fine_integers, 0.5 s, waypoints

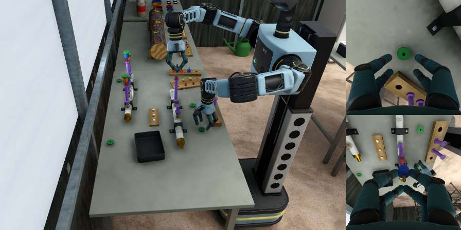R 505 -32 281, -6 24 -97, -100 0 6, 17, tips 19 -16 130, 19 17 131, -19 5 126, -19 -5 126. L 374 92 39, 0 0 -100, 71 -71 0, 45, tips 18 31 131, 19 -31 131, -19 -31 131, -19 30 131. Base. Camera 637 1142 904, -8 -79 -61, -100 8 2
50478,-3162,28135,-21130,21203,3275,1681,1890,-1553,12978,1857,1748,13069,-1857,539,12638,-1857,-457,12615,37394,9240,3929,-29020,-12016,-7,4543,1838,3078,13138,1857,-3085,13098,-1857,-3079,13107,-1857,3038,13135,0,0,0

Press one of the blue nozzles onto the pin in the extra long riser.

50553,-3088,27926,-21076,21199,3263,199,1883,662,11967,1957,-2052,10669,-1857,-1661,11238,-1857,1643,11215,37385,9148,3711,-29028,-12024,-17,4546,1839,3098,13140,1857,-3075,13089,-1857,-3113,13111,-1857,3073,13140,1,-33,-1
